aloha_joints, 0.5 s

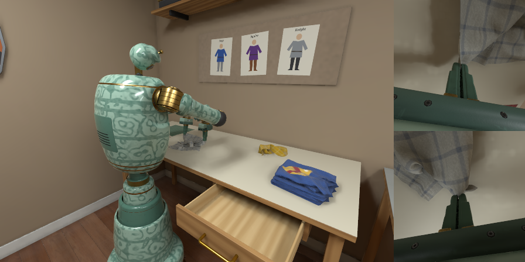R joints 72 18 -76 77 104 -110 2, 516 -79 866, -5 3 -100, 100 0 -5, 1. L joints 65 15 -56 63 109 -131 -4, 531 136 866, -23 -4 -97, -97 1 23, 2. Torso joints 332. Base. Camera -503 -886 1320, 72 63 -29, 65 -76 -1
[1.136, 0.264, -0.982, 1.104, 1.906, -2.283, -0.070, 0.01, 1.251, 0.310, -1.320, 1.341, 1.814, -1.915, 0.031, 0.01, 0.332, 0.000, 0.000, 0.000]

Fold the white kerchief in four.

[1.263, -0.023, -0.966, 0.392, 1.615, -2.004, -0.564, 0.00, 1.207, 0.197, -1.308, 1.082, 1.638, -1.782, -0.172, 0.00, 0.332, 0.000, 0.000, 0.000]
